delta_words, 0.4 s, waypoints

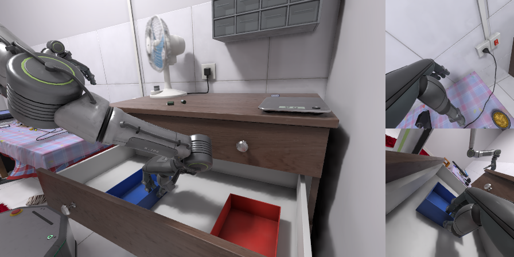R -143 368 508, -19 95 26, -82 -30 48, 10, tips 18 42 148, 29 69 149, 7 70 149, -12 51 67, -26 49 61. L -729 33 1249, 0 100 0, -47 0 -88, 114, tips 18 13 147, 25 -124 148, 5 -125 149, -15 -125 145, -33 -123 122. Camera 864, -2 30 95, 100 6 0

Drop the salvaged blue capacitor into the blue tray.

R right 19 up 119 near 10 tipaway 0 open 33t500482500i500518500m500517500r501498510l501497510 L right 0 tipaway 0
